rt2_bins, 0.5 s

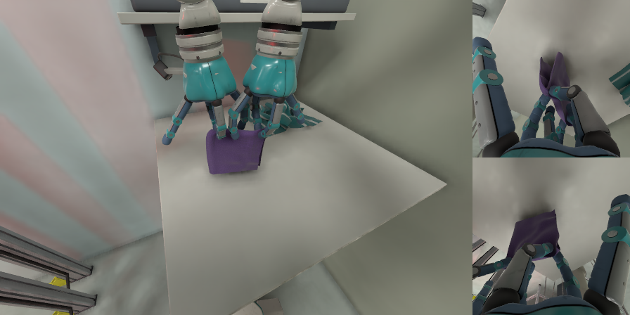R 421 -83 127, -2 9 -100, -97 -25 0, 2, tips 0 -5 122, 96 0 109, 0 10 123, -50 0 123. L 427 -1 127, 4 -9 -100, 97 26 1, 1, tips 0 5 121, 96 0 109, 0 -9 122, -46 0 124. Base. Head -6 42. Camera 160 -9 297, 74 -8 -67, -10 -99 0

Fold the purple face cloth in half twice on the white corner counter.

0 78 130 89 127 110 135 255 128 128 128 128 128 128 128 128 128 128 128 128 75 129 89 127 110 136 255 128 128 128 128 128 128 128 128 128 128 128 128 128 128 128 128 128
